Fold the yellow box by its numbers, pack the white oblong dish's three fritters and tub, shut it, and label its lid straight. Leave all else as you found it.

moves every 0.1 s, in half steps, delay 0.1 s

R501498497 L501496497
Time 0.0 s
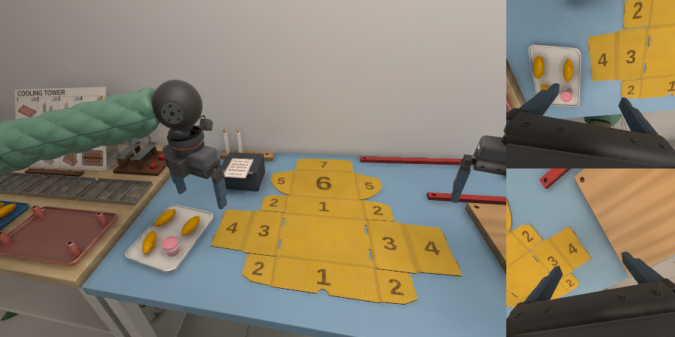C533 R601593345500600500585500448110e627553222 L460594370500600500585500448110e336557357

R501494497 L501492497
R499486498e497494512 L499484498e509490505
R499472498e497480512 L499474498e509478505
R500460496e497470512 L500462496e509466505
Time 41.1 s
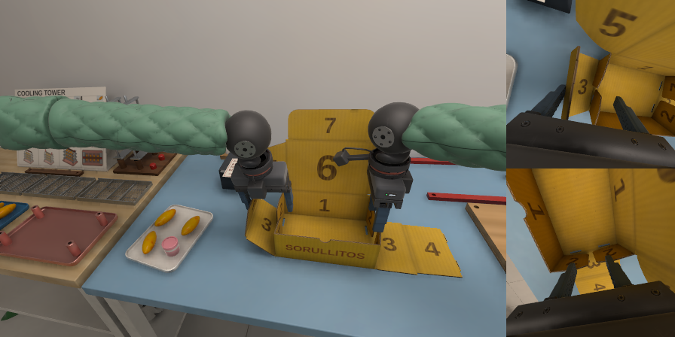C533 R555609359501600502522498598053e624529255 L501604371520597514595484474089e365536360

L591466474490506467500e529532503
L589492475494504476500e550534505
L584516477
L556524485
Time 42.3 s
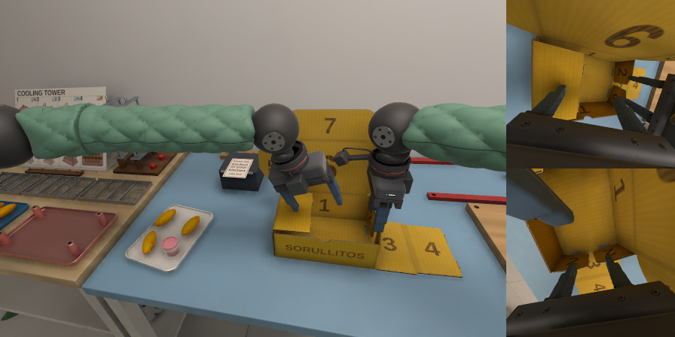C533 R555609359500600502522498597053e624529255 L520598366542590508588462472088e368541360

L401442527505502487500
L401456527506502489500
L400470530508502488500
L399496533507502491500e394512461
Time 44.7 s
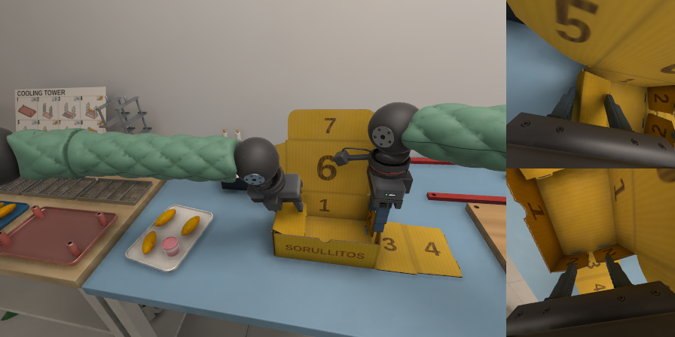C533 R555609359501600502522498597053e623529255 L510615379520590539596490474053e377549360

L501538508519494509500e538508501
L498528505513500499500
hold
hold
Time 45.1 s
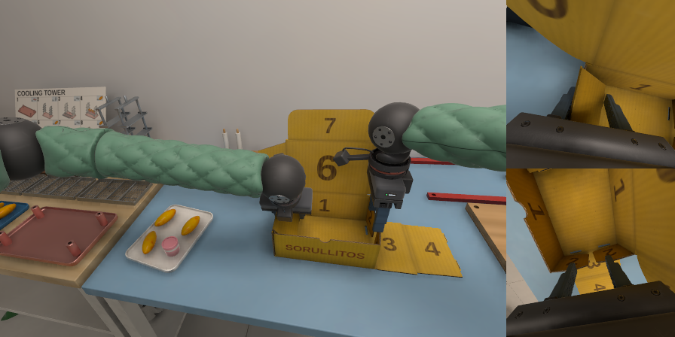C533 R555609359501600502522498597053e624529255 L511621380511587549597500478053e381550360

hold
L490500502500500500460
L481504506501500502460
L477504508501500502460
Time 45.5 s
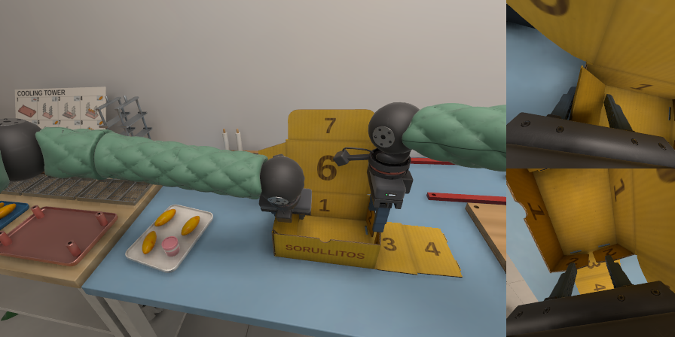C533 R555609359500600502522498597053e624529255 L510621381511587549597500478049e379550360

L478502505500500500462
L490502502
L494502501
L496502500
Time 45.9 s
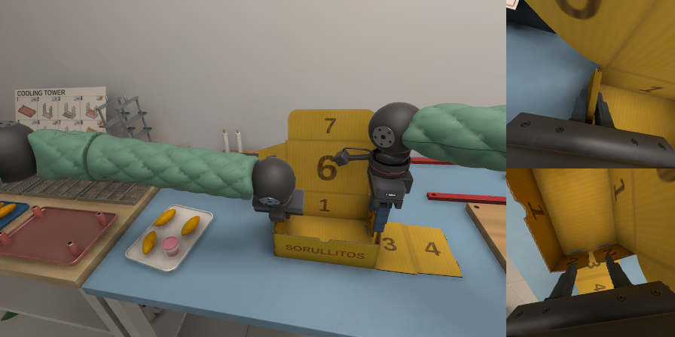C533 R555609359501600502522498597053e624529255 L507622381512586549597500477014e377550360

hold
hold
hold
hold
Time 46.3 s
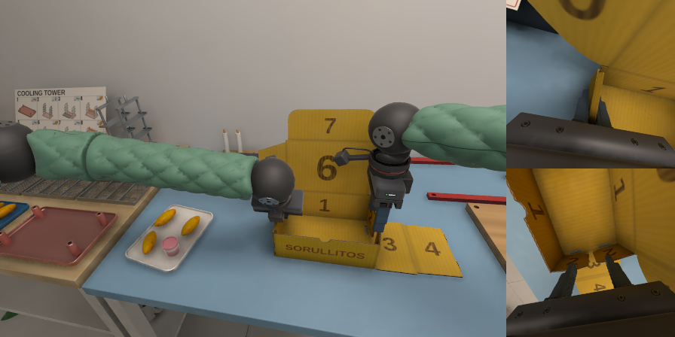C533 R555609359501600502522498597053e624529255 L506622382511587549597500477009e377550360

hold
hold
R498526496 L500504500500498500506
R498516496 L500512500
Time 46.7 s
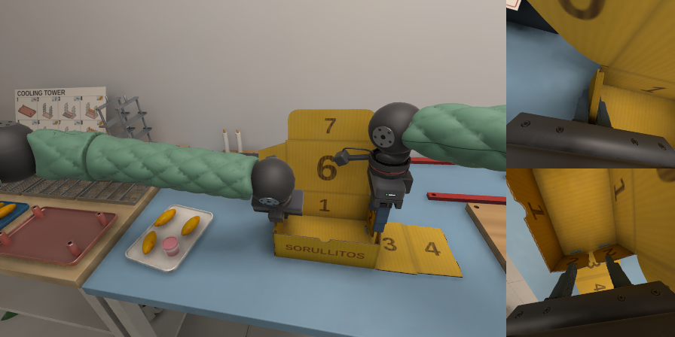C533 R555609359501600502522498597053e624529255 L506622382511587549597500477009e377550360

R498508496 L500524500
R498506496 L500536500500500500500e510518498
L500542500500500500506
R497506499 L499544503
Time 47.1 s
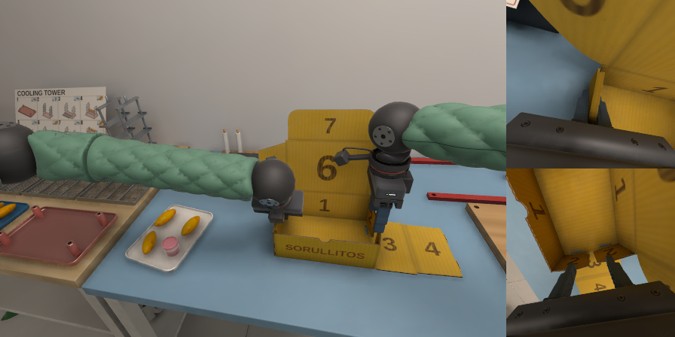C533 R555609359500600501522499597055e624529255 L506623381511587548597500478010e377550360

L500542504
L501540506
hold
hold
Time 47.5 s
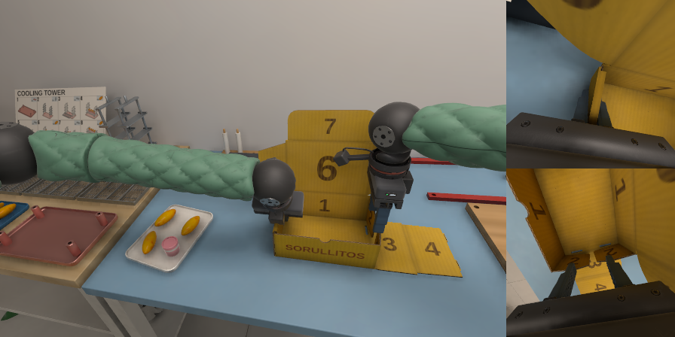C533 R555609359500600501522499597055e623529255 L506624381510588547597500478010e377551360

hold
hold
hold
R508484494499510503533 L501532506
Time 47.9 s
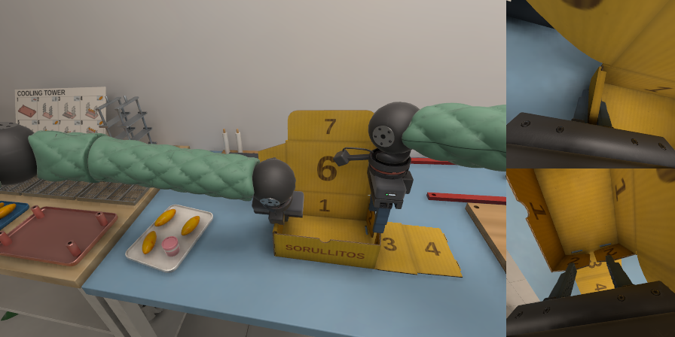C533 R555609359500600501522499597055e623529255 L506624381510588547597500478010e377551360

R519468488500522504500 L501524506
R527470486501530506500
R527486486502534506500
R527496486502538506500
